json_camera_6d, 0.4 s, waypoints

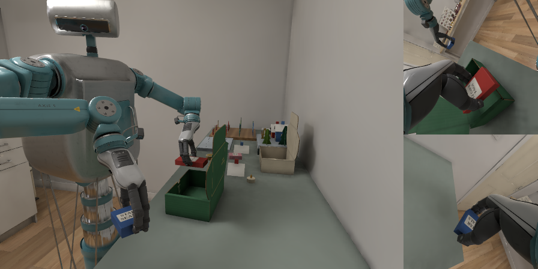R -144 166 466, -1 97 23, 62 18 -76, 66, tips 15 11 125, 20 93 127, 4 90 125. L -41 93 843, 22 96 15, 30 -21 93, 53, tips 15 -12 124, 21 -79 126, 5 -80 126. Base. Camera 412, 1 -97 -23
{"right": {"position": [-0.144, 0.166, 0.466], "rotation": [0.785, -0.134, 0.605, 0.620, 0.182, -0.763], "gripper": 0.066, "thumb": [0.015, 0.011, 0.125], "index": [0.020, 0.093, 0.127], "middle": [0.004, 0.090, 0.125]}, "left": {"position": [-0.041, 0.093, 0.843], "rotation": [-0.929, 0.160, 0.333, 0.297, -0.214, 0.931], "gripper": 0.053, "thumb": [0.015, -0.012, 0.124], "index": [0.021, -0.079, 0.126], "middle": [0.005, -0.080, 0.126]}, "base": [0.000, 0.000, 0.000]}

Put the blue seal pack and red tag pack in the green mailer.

{"right": {"position": [-0.144, 0.166, 0.466], "rotation": [0.784, -0.135, 0.605, 0.620, 0.183, -0.763], "gripper": 0.050, "thumb": [0.014, 0.020, 0.124], "index": [0.020, 0.093, 0.127], "middle": [0.005, 0.081, 0.125]}, "left": {"position": [-0.019, 0.124, 0.776], "rotation": [-0.932, 0.162, 0.325, 0.288, -0.215, 0.933], "gripper": 0.038, "thumb": [0.016, -0.025, 0.123], "index": [0.021, -0.071, 0.125], "middle": [0.005, -0.076, 0.125]}, "base": [0.000, 0.000, 0.000]}
